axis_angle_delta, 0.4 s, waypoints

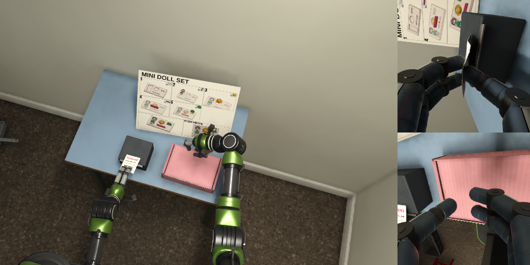R 683 18 965, 2 34 -94, -3 -94 -34, 15, tips 0 -17 145, 12 15 146, -12 15 147. L 542 255 908, 96 -1 -27, -27 0 -96, 0, tips 0 6 144, 12 -7 146, -12 -6 147. Base. Camera 133 -53 2477, 38 4 -92, 26 -96 6

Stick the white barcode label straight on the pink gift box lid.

right position: 0.1 0.0 0.0; gripper: 1.5; thumb: 0.0 0.0 0.0; index: 0.0 0.0 0.0; middle: 0.0 0.0 0.0
left position: 0.3 -4.7 2.8; rotation: -0.68 -0.18 -0.71 0.4; thumb: 0.0 -0.7 -0.3; index: 0.0 0.7 -0.3; middle: 0.0 0.8 -0.4
base: 0.0 0.0 0.0
